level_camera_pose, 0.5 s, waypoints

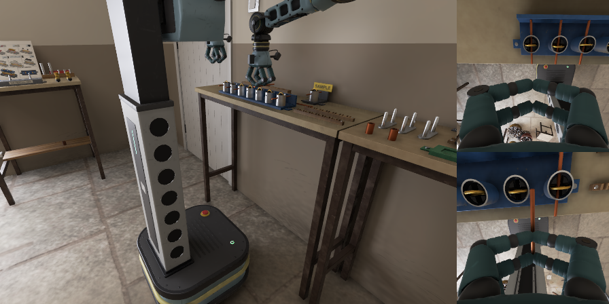R 117 166 921, 0 100 0, 51 0 -86, 0, tips 19 -6 109, 19 6 109, -19 6 109, -19 -6 109. L -60 103 1202, 0 100 0, 57 0 -82, 0, tips 19 6 109, 19 -7 109, -19 -7 108, -19 6 108. Base. Camera 1063, -1 43 90, 100 1 0
R529542480500600500551500414000t500500500i500500500m500500500r500500500 L485526551500600500557500418000t500500500i500500500m500500500r500500500 B500500500

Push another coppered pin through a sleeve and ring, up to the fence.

R522549481500600500557500418000t500508493i500487489m500488491r500513489 Lt500499499i500501499m500501499r500498499
